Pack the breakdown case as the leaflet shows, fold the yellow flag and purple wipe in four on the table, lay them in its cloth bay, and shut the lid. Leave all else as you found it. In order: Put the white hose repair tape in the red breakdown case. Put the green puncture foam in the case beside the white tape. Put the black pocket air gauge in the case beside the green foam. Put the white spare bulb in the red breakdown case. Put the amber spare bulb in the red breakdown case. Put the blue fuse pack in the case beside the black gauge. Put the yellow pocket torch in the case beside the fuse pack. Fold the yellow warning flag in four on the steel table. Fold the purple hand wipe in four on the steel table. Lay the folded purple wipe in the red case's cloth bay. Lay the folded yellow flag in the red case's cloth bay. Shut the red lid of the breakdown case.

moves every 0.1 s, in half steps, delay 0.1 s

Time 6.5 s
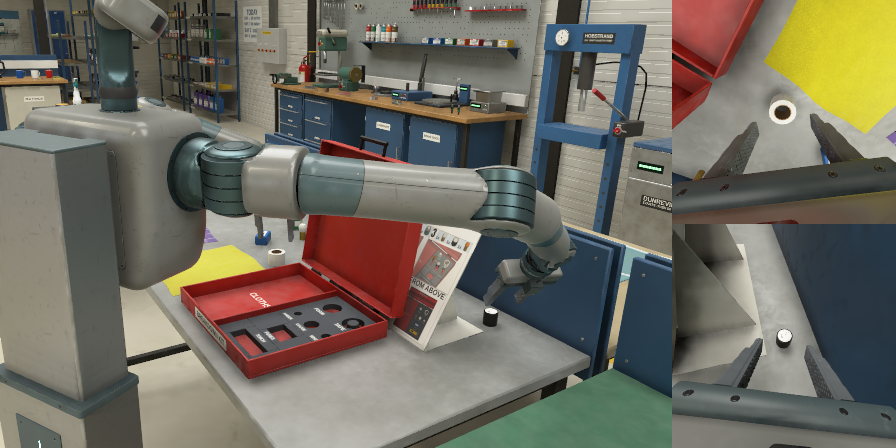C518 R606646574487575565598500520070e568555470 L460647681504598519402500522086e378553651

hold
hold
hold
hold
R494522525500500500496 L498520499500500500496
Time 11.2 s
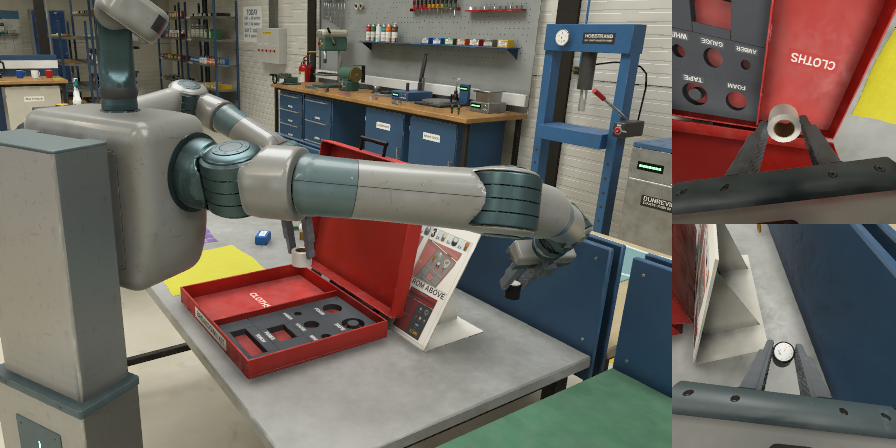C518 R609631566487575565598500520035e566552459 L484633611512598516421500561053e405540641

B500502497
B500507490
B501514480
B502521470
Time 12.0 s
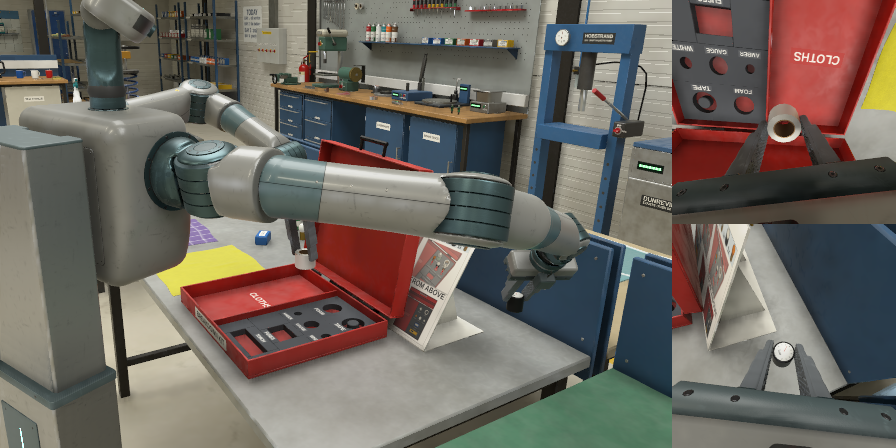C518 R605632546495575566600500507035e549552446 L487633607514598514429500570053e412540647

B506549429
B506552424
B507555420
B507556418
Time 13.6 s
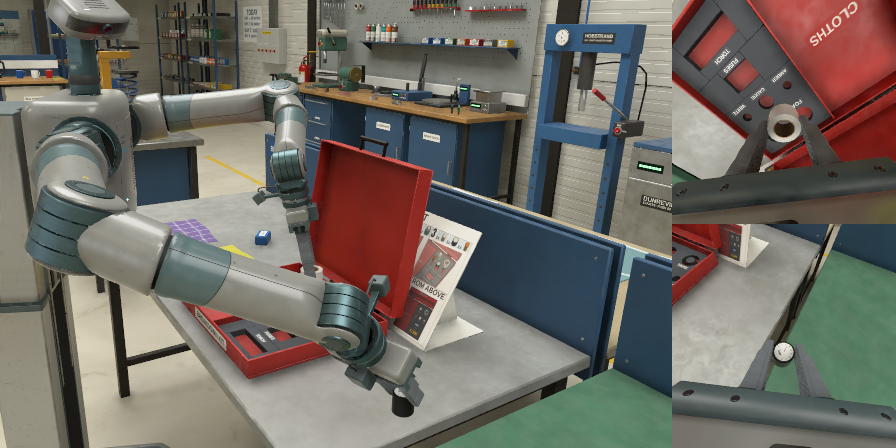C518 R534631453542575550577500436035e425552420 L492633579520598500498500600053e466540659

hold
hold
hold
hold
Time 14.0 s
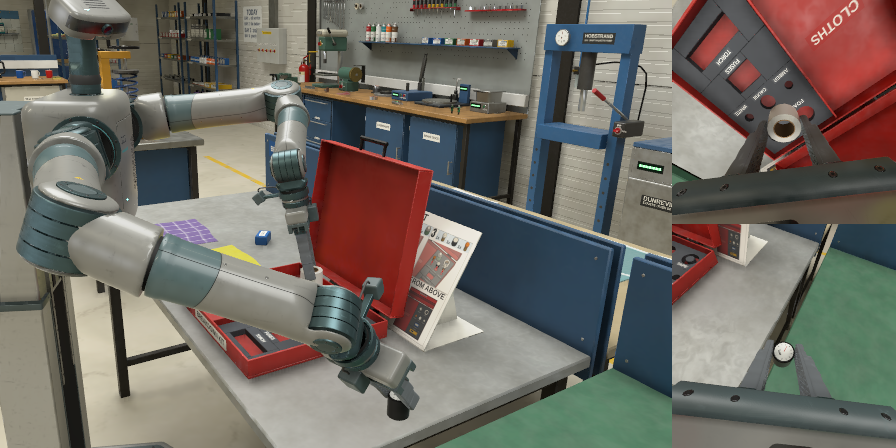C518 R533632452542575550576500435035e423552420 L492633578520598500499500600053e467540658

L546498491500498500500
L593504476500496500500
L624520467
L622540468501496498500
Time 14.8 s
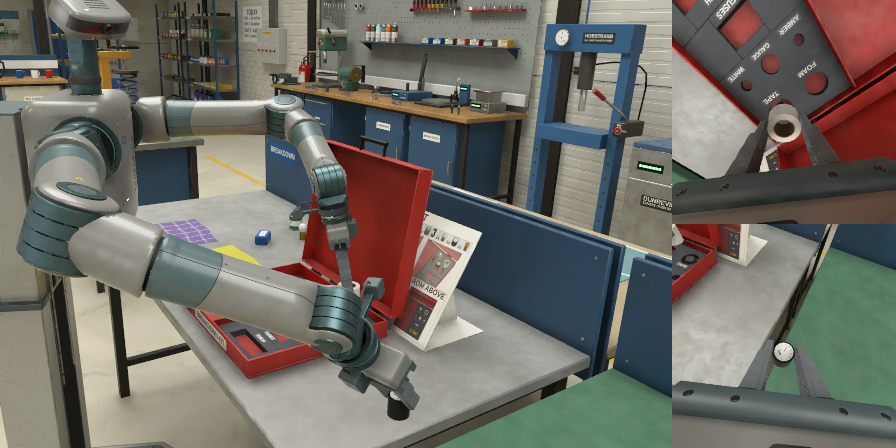C518 R533632452542575550576500435035e423552420 L515642572519598501495500600053e469550647

L506556499
hold
hold
hold
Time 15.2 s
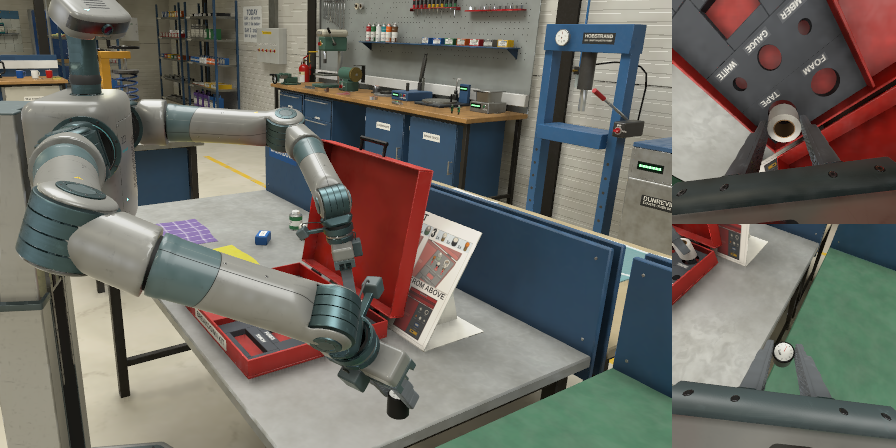C518 R533632452542575550576500435035e423552420 L518652571520598501495500600053e470557644

L496498502
hold
L496500502
L497504501
L497508501
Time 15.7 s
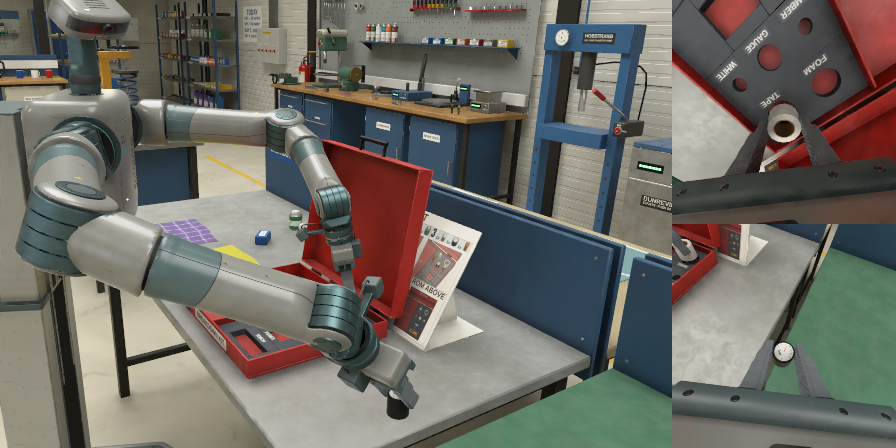C518 R533632452543575550576500435035e423552420 L517652571520598501495500600053e470557644

L497512501
L497512501
L496512502
L496512502
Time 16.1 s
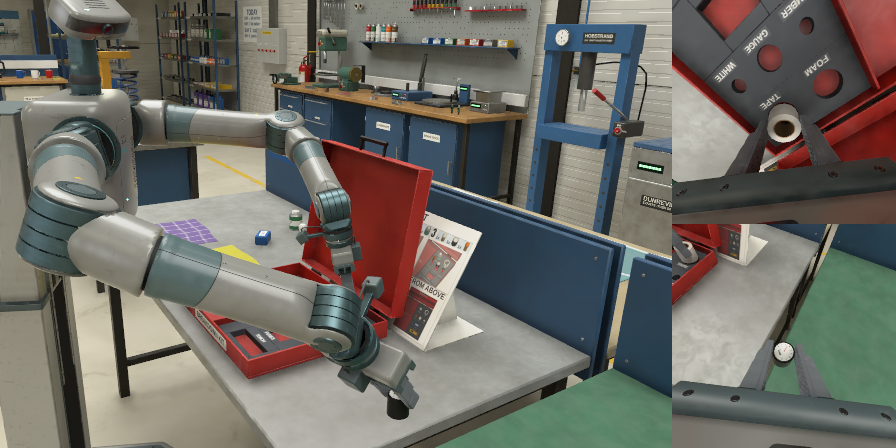C518 R533632452542575550576500435035e423552420 L517654571520598501495500600053e470559644

L496512502
L499512502
L499512502
L499512502
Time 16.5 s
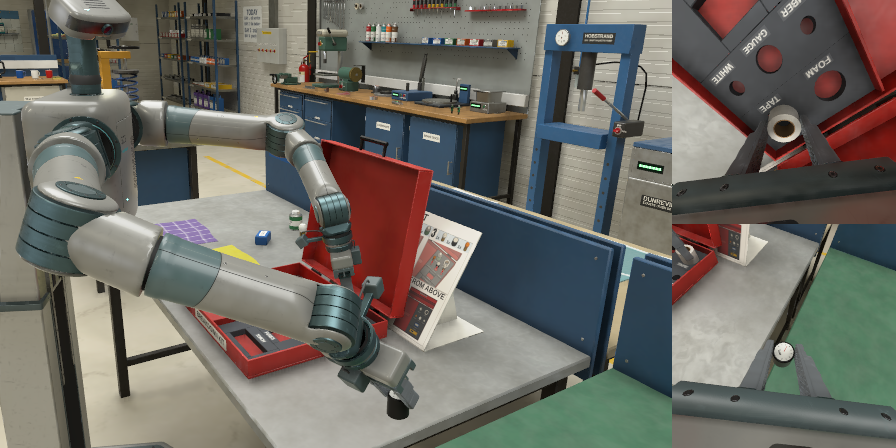C518 R533632452542575550576500435035e423552420 L517657571520598501495500600053e469560643

L497512501
L497508501
L496504502
hold
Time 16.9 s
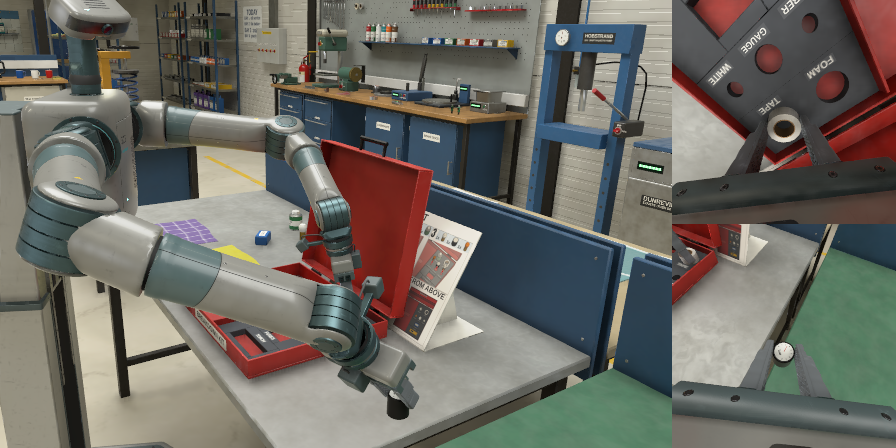C518 R533632452542575550576500435035e423552420 L517659571520598501495500600053e469562643

hold
L496502502500500500512
hold
hold
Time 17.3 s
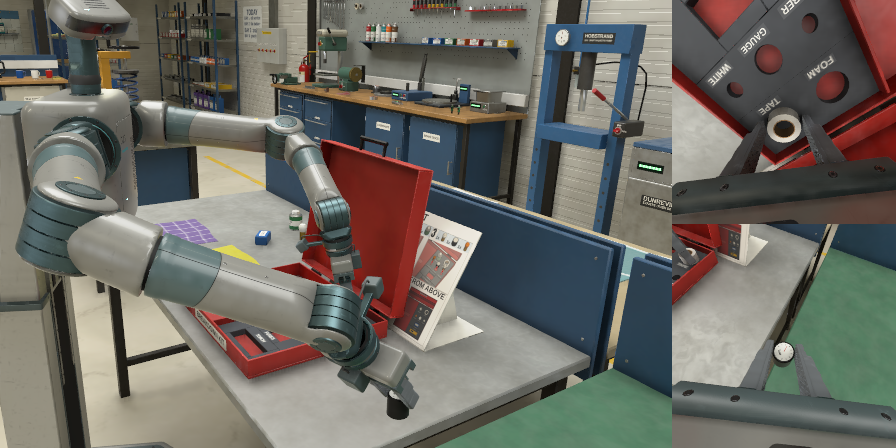C518 R533632452543575550576500435035e423552420 L517659571520598501495500600065e469562643

hold
L497476501
L497438501
L498400503
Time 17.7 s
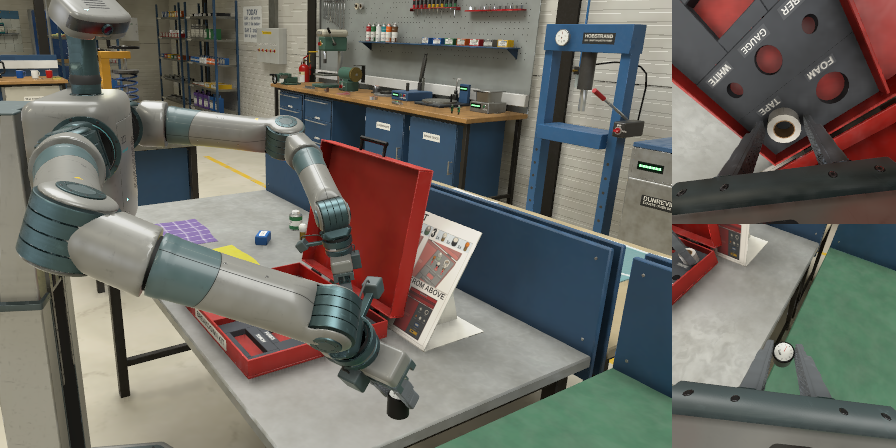C518 R533632452542575550576500435035e423552420 L517658571520598501495500600065e469562643

L494374506
L476380527501498503505
L446404560500490507500e490428565
L419438596499484513505
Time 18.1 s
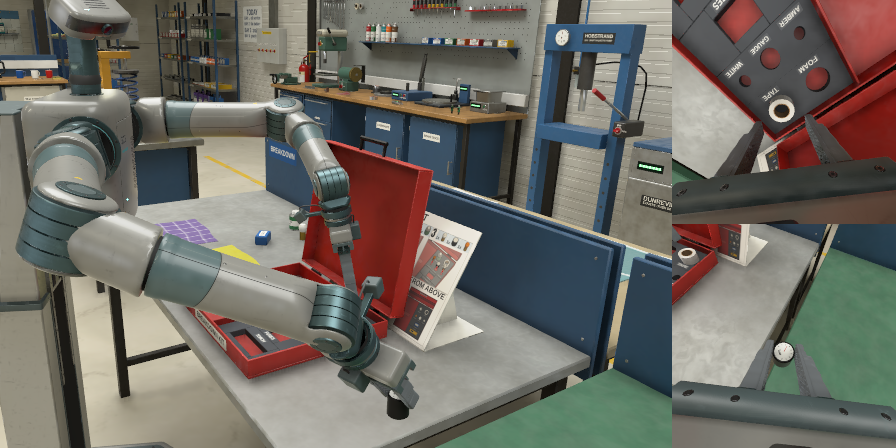C518 R533632452542575550576500435035e423552420 L515640573520598501495500600070e469550647

L398468618497480517500
L391488630497478520505
L387498635497478520500
L391500637498480518500
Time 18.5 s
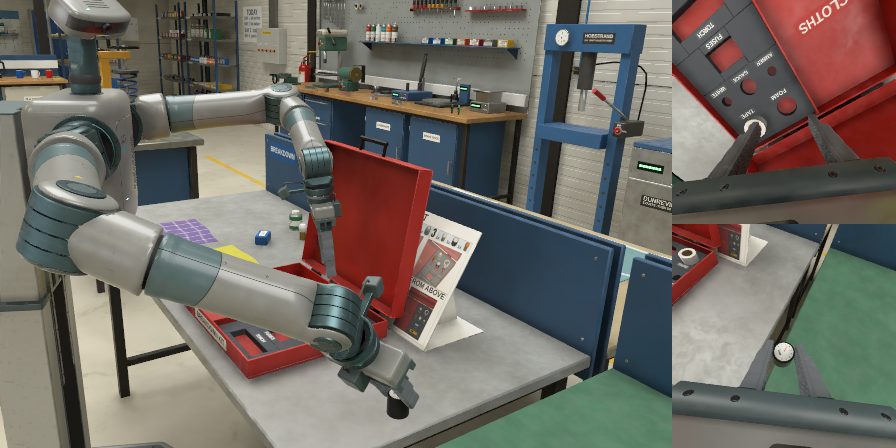C518 R533631452542575550576500435035e423552420 L500634592511599501484501599080e466543666

L396500640498482518500e441496635
L403500644497484517500e431496634
L411500650498486515500e420500636
L418502654498488515503e409502634
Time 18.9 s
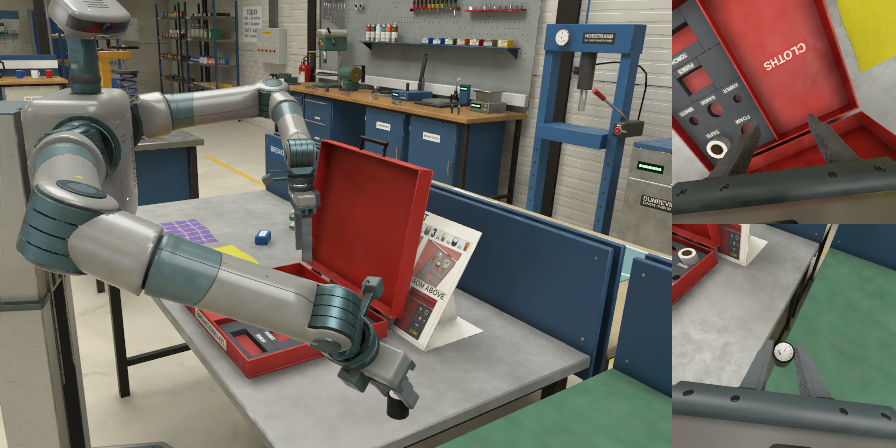C518 R533632452542575550576500435035e423552420 L483634615502600500474501596080e456541689

L422500654496490514500e398502630
L424500655496490514500
L425500654497490512500
L430500654497490512500
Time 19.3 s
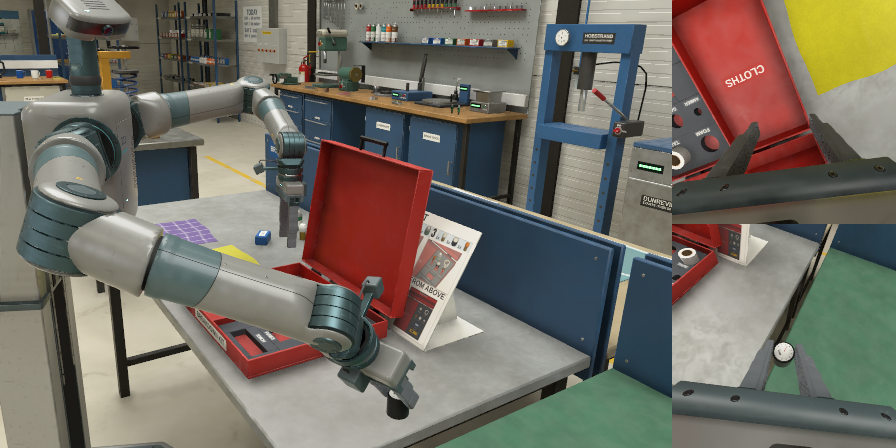C518 R533632452542575550576500435035e423553420 L471634640495600498468501595083e439541712

L435500657497490512500e371510597
L444500661499482509500e369508585
L459498663502468504500e369506574
L474500666506454499500e370514565
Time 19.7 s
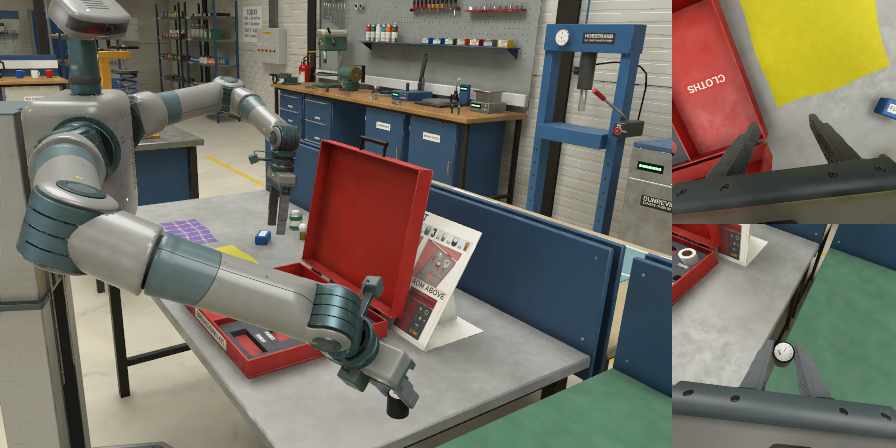C518 R533631452543575550576500435035e424552420 L461634666490599495460501592083e416543729

L488498670509446494500e378514551
L497498670510442492500e386514542
L502498671511440490500e400514532
L505498670511440490500e411512525
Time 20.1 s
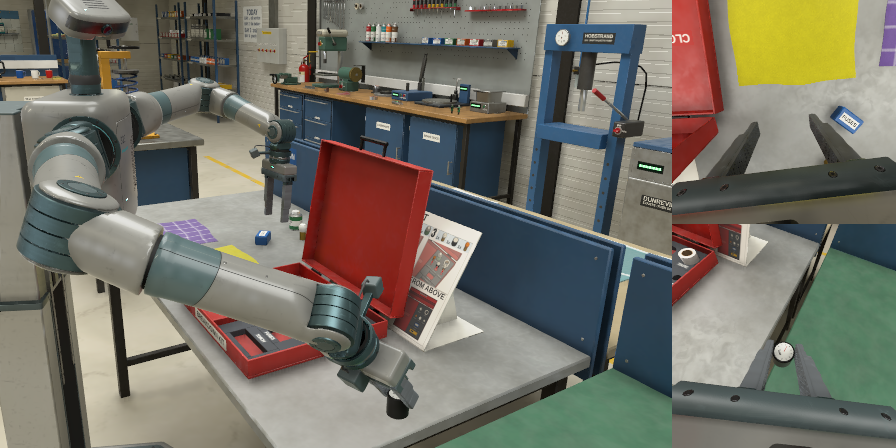C518 R533631452542575550576500435035e424552420 L459634694494600496434499576083e395545739

L509498671511440490500e431510516
L512498670510440492500e449508510
L516498670506442494500
L520496668504444498500
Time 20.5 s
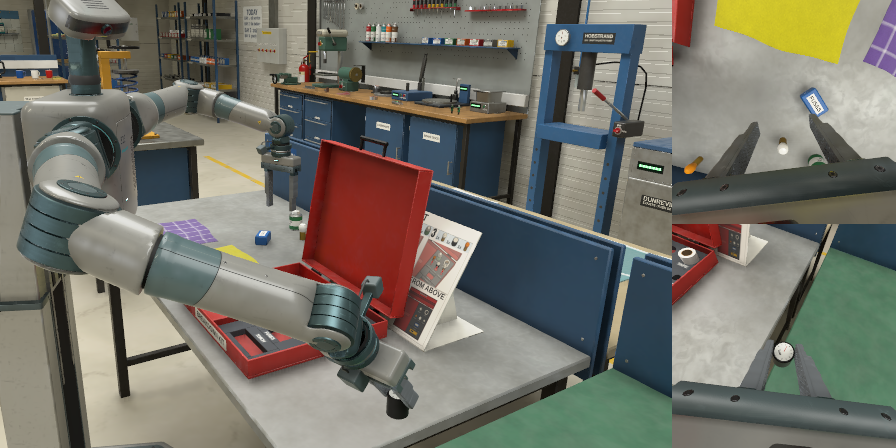C518 R533632452542575550576500435035e424552420 L461634722500600500413500549083e381547743

L524496669501446498500
L528498666501446498500
L529498664500444500500
L527512646502450501500e561500486
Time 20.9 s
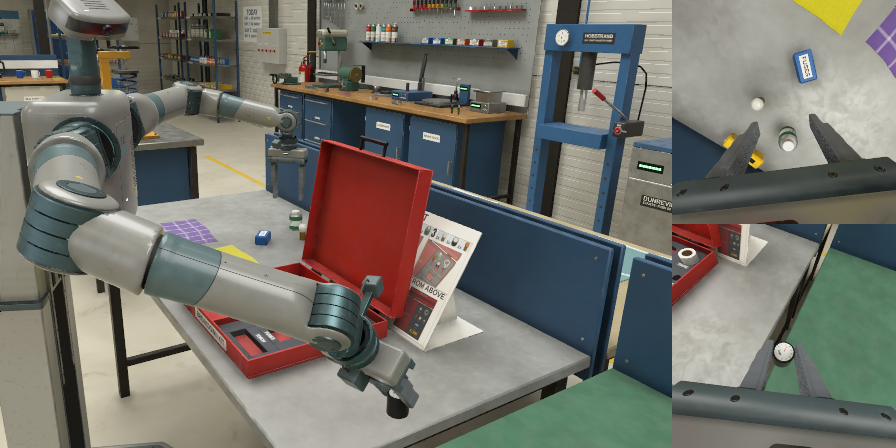C518 R533631453543575550576500435035e424552420 L465633750500600500402500519083e380549743

L521534617503460499500
L515544578503474499500
L508534540
hold
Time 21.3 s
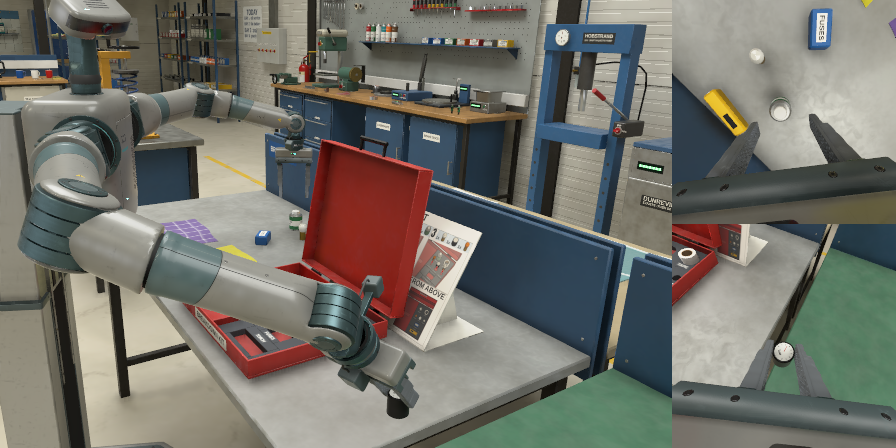C518 R533631453542575550576500435035e424552420 L468639769499600499400499496083e389550741

hold
hold
hold
hold
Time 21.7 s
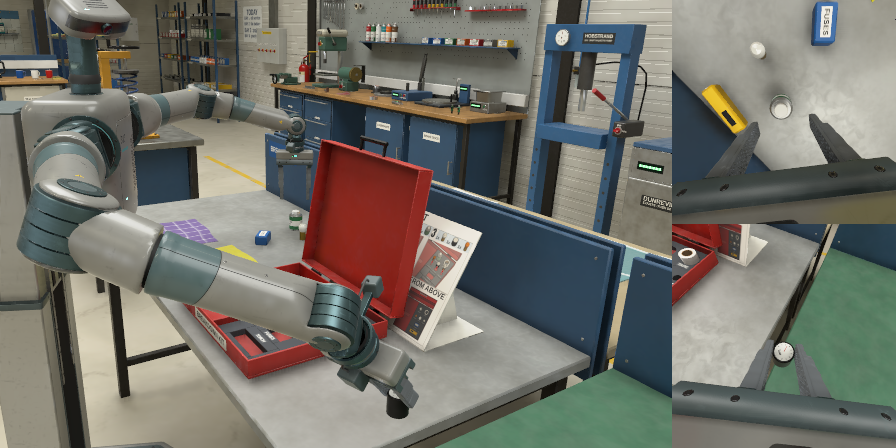C518 R533631452543575550576500435035e424552420 L468640770500600500400500496083e391551741

hold
L499498497
L499498497
L499498497
hold
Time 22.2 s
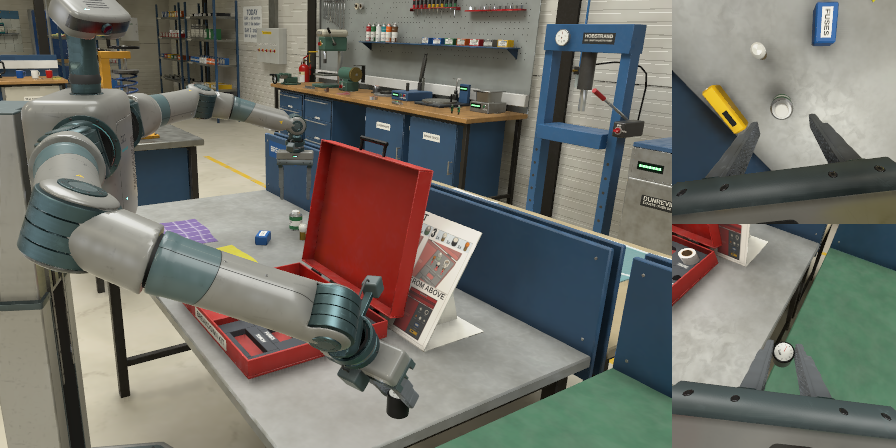C518 R533631453542575550576500435035e424552420 L469640769500600500400500496083e391551741

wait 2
L502526489500500500496
L504554482
L504566482500500500496
L503562488
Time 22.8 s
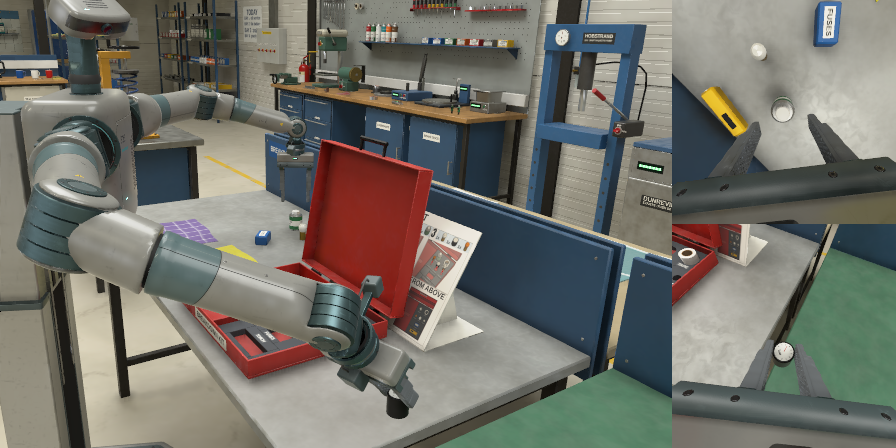C518 R533631452543575550576500435035e424552420 L469643768500600500400500496079e392552741

L499554494501500498496
L497550498
L497550498499500497496
L498546499498500499500
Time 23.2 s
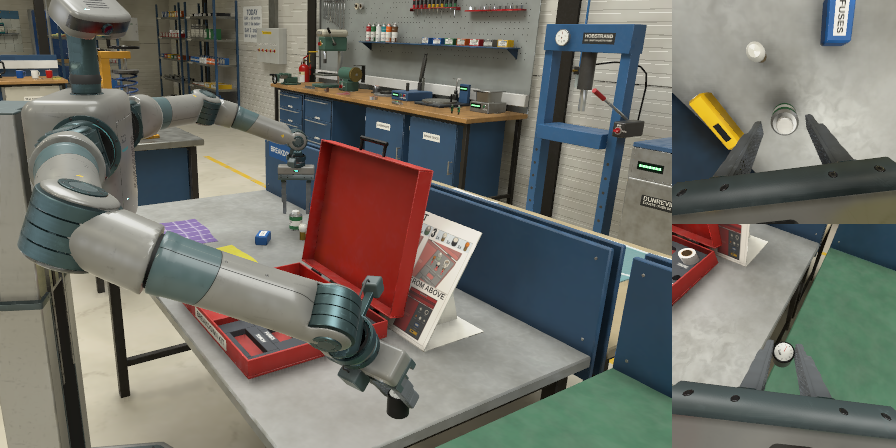C518 R533631453542575550576500435035e424552420 L470654767500600501400500496071e394556740

L498534499500500500495
hold
hold
L498498499500500500496
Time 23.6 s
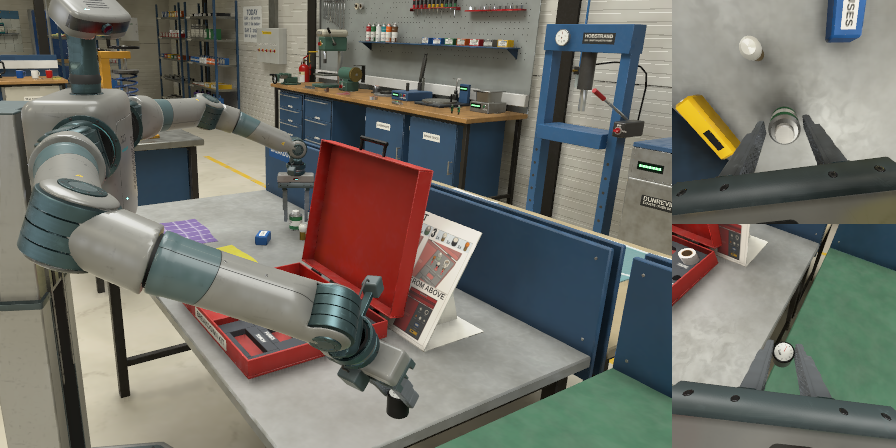C518 R533631453542575550576500435035e424552420 L470660766500600500400500496062e396559739

hold
L497498501500500500496
hold
L497498501500500500496
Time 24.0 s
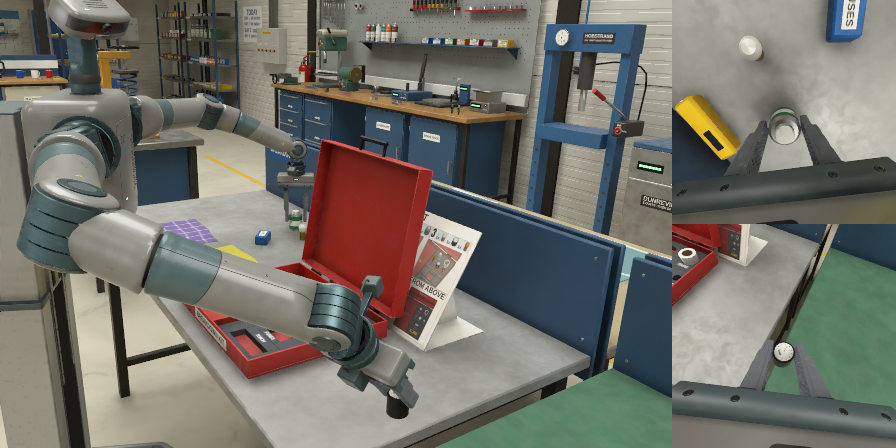C518 R533631452543575550576500435035e424552420 L470660766500600500400500496054e396559739

R497498501500500500505
L498498499500500500496
hold
L500498500500500500496
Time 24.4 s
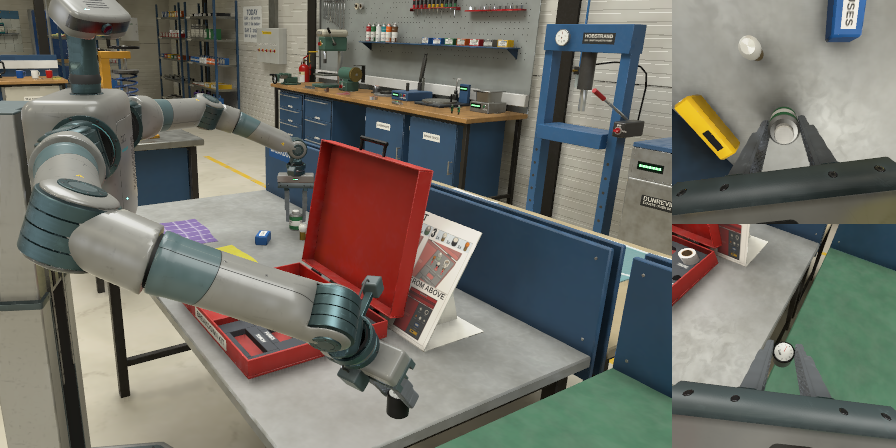C518 R533631453542575550576500435035e424552420 L469660766500600500400500496047e396559739

hold
L498498499499500497496
hold
hold
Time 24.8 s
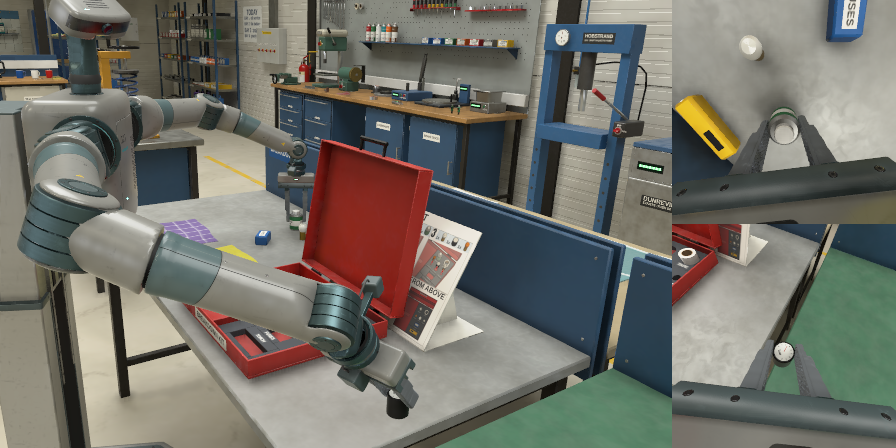C518 R533631453542575550576500435035e424552420 L470660766500600500400500496047e396559739

L497498501500500500500
hold
hold
hold
